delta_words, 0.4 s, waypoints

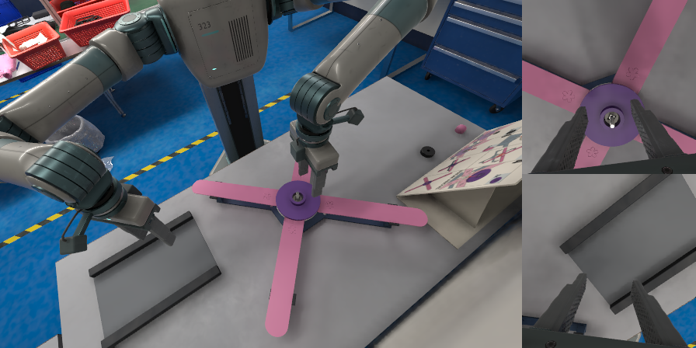R -304 504 198, 0 100 0, -98 0 22, 64. L 62 536 341, 0 100 -1, 36 -1 -93, 62. Base. Camera 680, -10 82 57, 99 12 0

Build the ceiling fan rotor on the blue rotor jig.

R right 2 tipaway 0 L right 151 up 1 away 64 tipaway 0 B500500500
